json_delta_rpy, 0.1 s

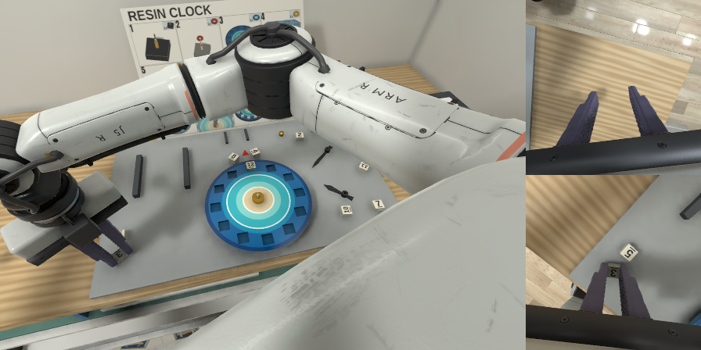R 418 95 28, 0 0 -100, 27 -96 0, 19. L 505 316 127, 1 0 -100, -5 100 0, 50. Base. Head -32 52. Camera 134 -40 477, 52 -33 -79, -53 -85 0

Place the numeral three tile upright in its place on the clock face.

{"right": {"grip": 0.10}}
